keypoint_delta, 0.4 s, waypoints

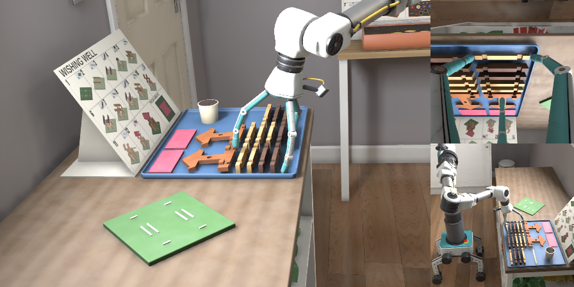R 73 551 1252, -25 97 6, -65 -13 -75, 147, tips 0 -80 199, 69 40 200, -69 40 200. Base. Camera 1383, -4 38 92, 100 10 0

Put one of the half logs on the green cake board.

R500502501498500494503500501t500503500i498499500m502499500 B500500500
